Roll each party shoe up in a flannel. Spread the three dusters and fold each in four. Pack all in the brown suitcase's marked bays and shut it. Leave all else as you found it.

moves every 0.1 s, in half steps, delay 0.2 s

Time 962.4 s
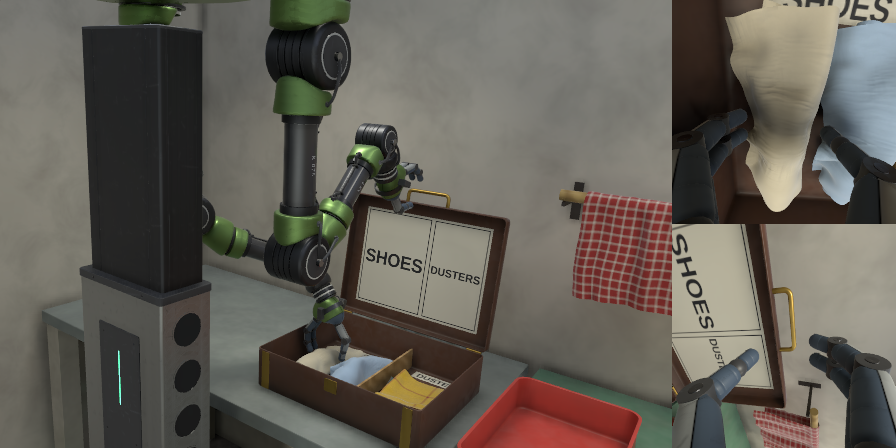C513 R552564616556531577519405525055t500463645i512535647m488535647e485583522 L503674614501600500581500442080t500549645i512452646m488452646e416581596

L498448499
L498448499
L498448499
L499446502
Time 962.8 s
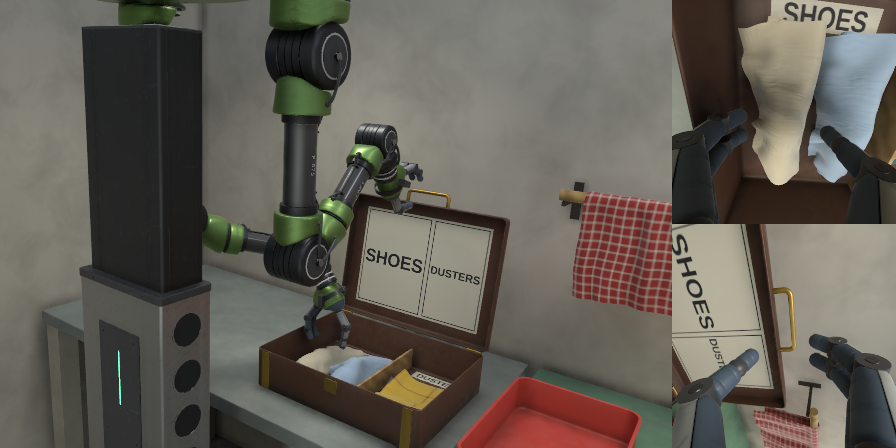C513 R552564616556531577519405525055t500463645i512535647m488535647e485583522 L503665614501600500581500442080t500549645i512452646m488452646e412581595

L498446503
L499446507
L498448509
L497448510
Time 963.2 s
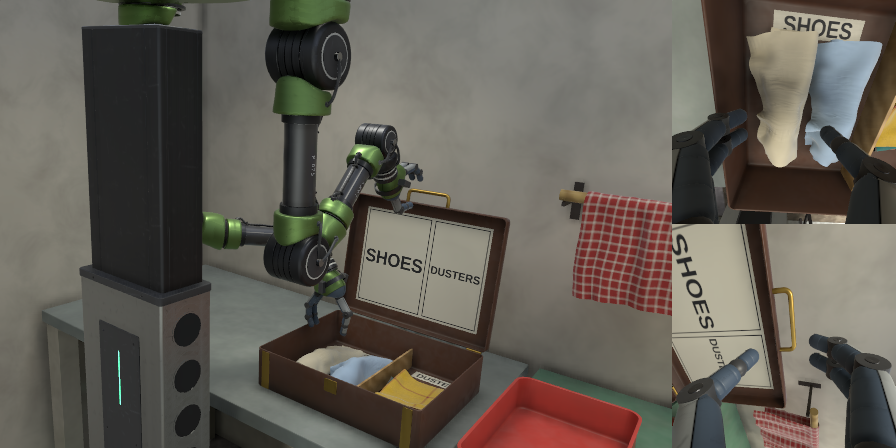C513 R552564616556531577519405525055t500463645i512535647m488535647e485583522 L503656614501600500581500442080t500549645i512452646m488452646e410582594

L497450510
L497450510
L497448510
L499448512
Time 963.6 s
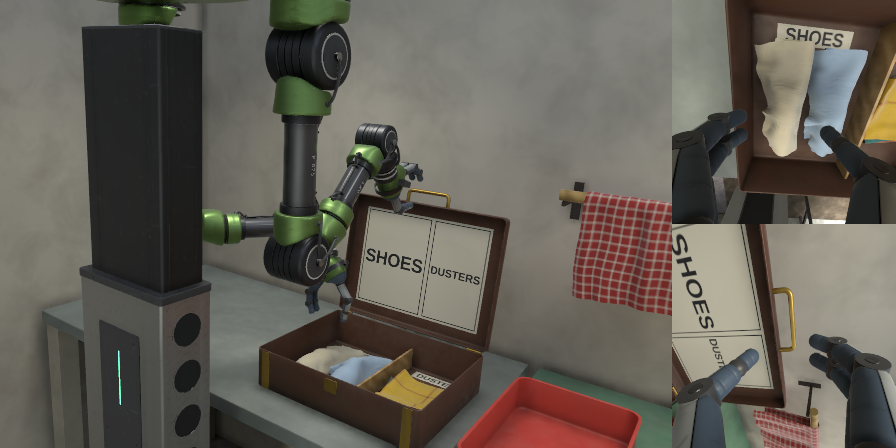C513 R552564616556531577519405525055t500463645i512535647m488535647e485583522 L503647616501600500581500442080t500549645i512452646m488452646e409582594

L497450510500500503500
L497458510
L497466508
L499478504
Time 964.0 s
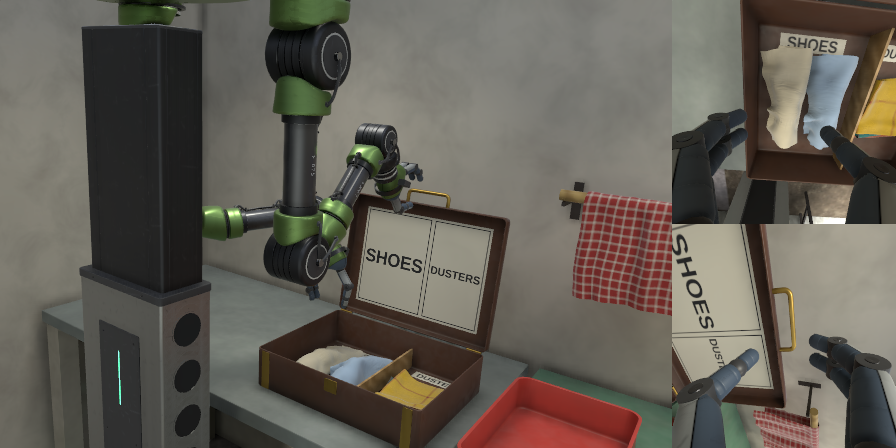C513 R552564616556531577519405525055t500463645i512535647m488535647e485583522 L503638618500600500581500442080t500549645i512452646m488452646e409582594

hold
L498496499
hold
hold
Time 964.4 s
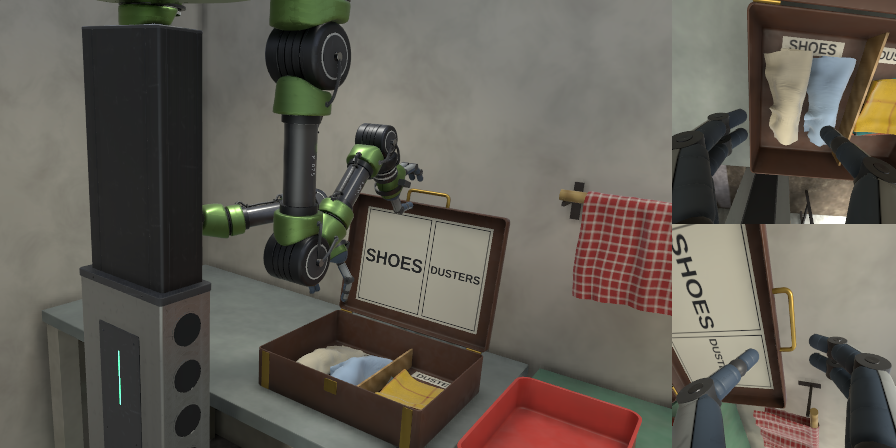C513 R552564616556531577519405525055t500463645i512535647m488535647e485583522 L503635619499600500581501442080t500549645i512452646m488452646e409582594

hold
B499500500
B491500500
B477500500
B461500500
B450500500
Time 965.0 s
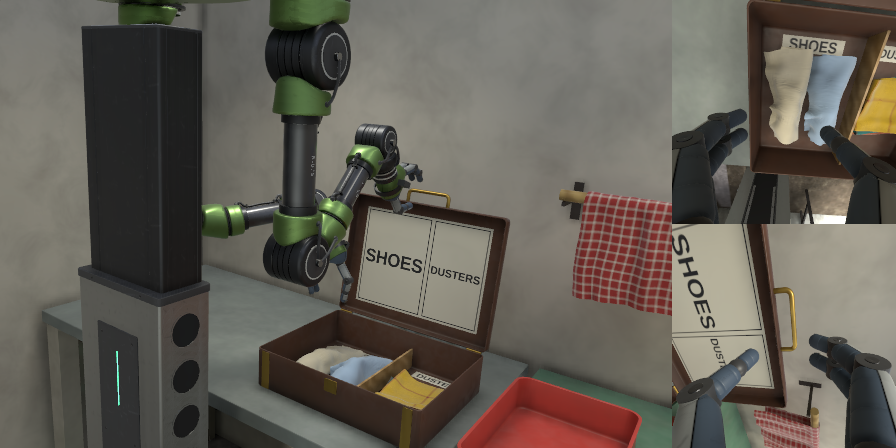C513 R551564615555532577519405525055t500463645i512535647m488535647e484583521 L502635618499600500581501442080t500549645i512452646m488452646e409582593

B444500500
L493496492501500498500 B444500500
B450500501
B463500501
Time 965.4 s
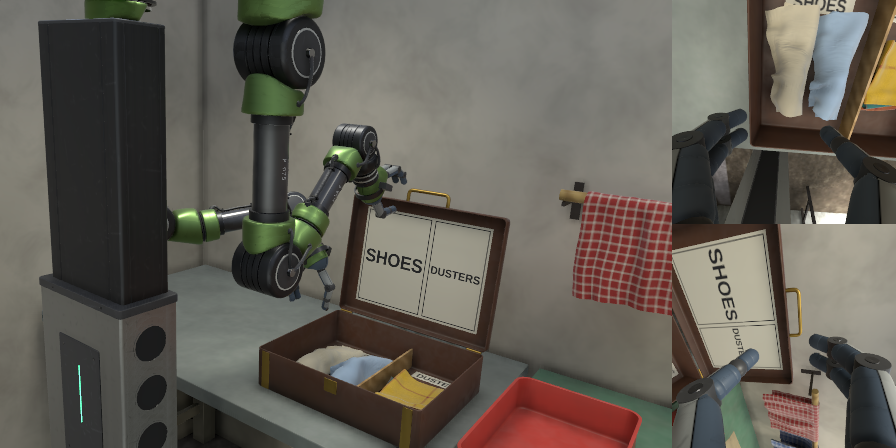C513 R537563596556531577519405525055t500463645i512535647m488535647e472583504 L488634599500600501581501441080t500549645i512452646m488452646e396582577

B479500500
hold
hold
hold
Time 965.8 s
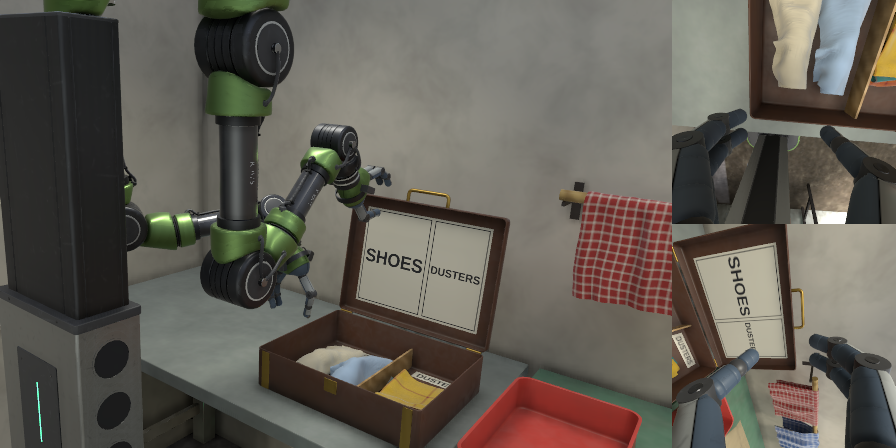C513 R528563584556531577518405524055t500463645i512535647m488535647e463583492 L479634587500600501581500442080t500549645i512452646m488452646e387582564

hold
hold
hold
L495498496
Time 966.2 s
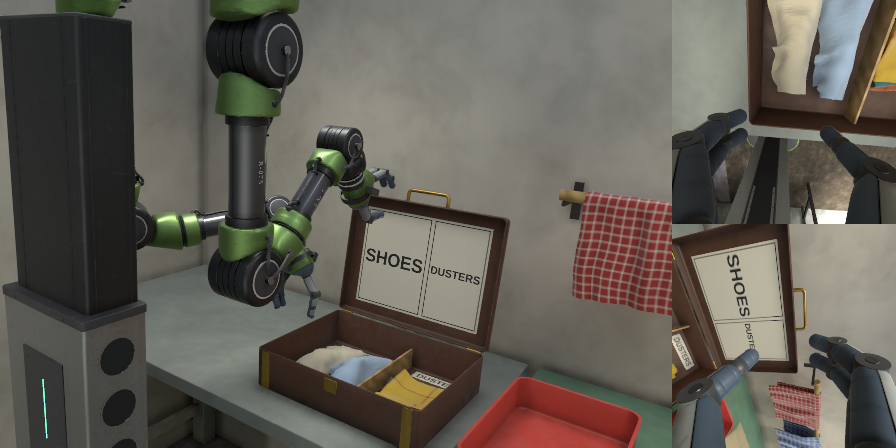C513 R531564587555531577519405525055t500463645i512535647m488535647e463583492 L481635590499600500581500442080t500549645i512452646m488452646e388582564

hold
hold
hold
hold
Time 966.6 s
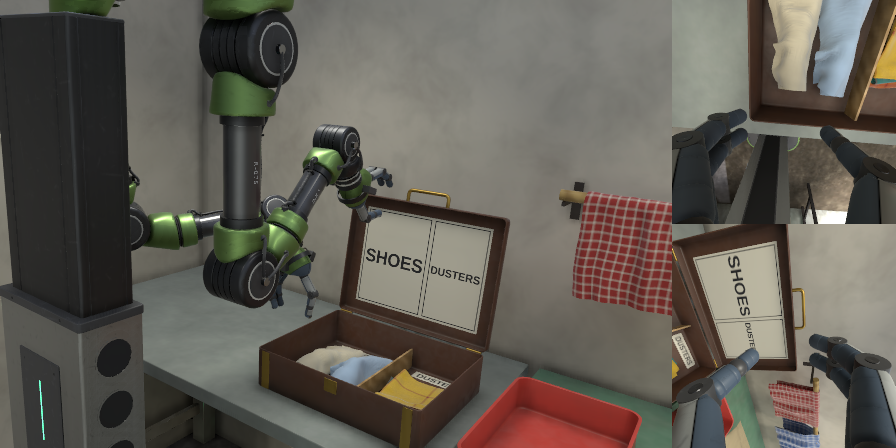C513 R529564586556531577519405525055t500463645i512535647m488535647e463583492 L480635588500600500581500442080t500549645i512452646m488452646e387582564

hold
R500496503500500500500t500503500i500497500m500497500 L488496503500498500500
R509496515t500512500i500488500m500488500 L476494512500496500500
R520496530497500500500 L463490525500492500500
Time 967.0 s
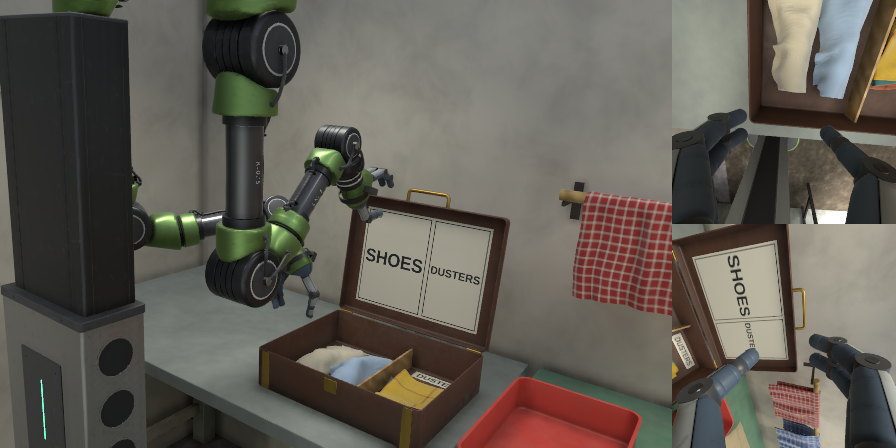C513 R530564586555531577519405525055t500463645i512535647m488535647e463583492 L481635589500600500581500442080t500549645i512452646m488452646e387582564

R527498541496500502500t500502500i500498500m500498500 L453488532500490500500
R530498546495500504500t500507499i500495499m500495499 L446486537500488500500
R530496546495500504500t500502500i500499500m500499500 L443486537500486500500
R529494545t500508498i500494499m500494499 L442486536500486500500
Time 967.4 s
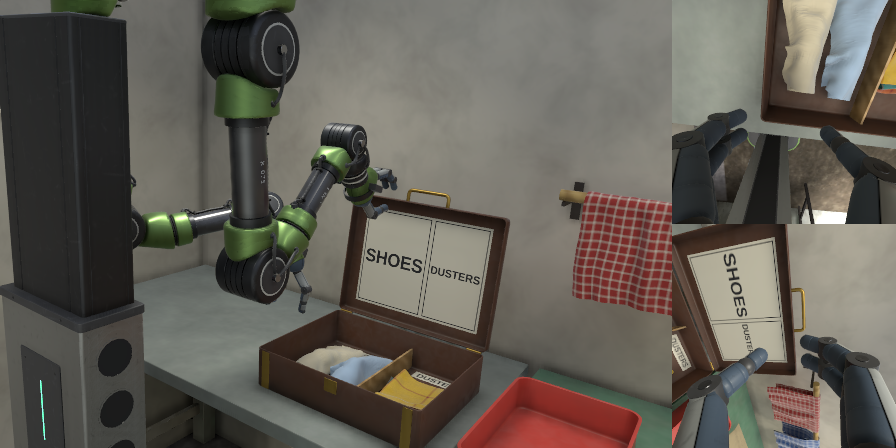C513 R534564591555533577519406526038t500472646i512527647m488527647e467583497 L475633593500600500584500445080t500549645i512452646m488452646e384582563

R530494543496500502500t500501500i500498500m500498500 L443486534500488500500
R530496543495500504500t500504499i500497499m500497499 L443486534501488498500
R531496544t500498501i500501500m500501500 L443486534500488500500
R533496546495500504500i500500501m500500501 L442486536502486501500
